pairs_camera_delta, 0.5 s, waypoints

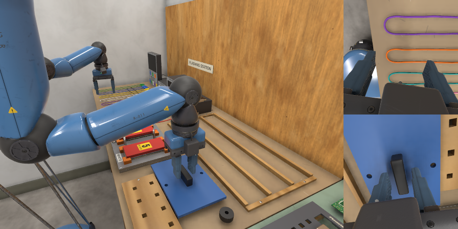R 35 153 540, 2 91 42, -92 18 -36, 35. L -368 -129 1089, 2 91 42, 97 -12 20, 76. Base. Camera 405, -2 -91 -42

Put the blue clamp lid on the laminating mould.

R: position x=+0 y=+13 z=+6 | L: position x=+0 y=+0 z=+0 | base forward=+0 left=+0 turn_left=+0.0
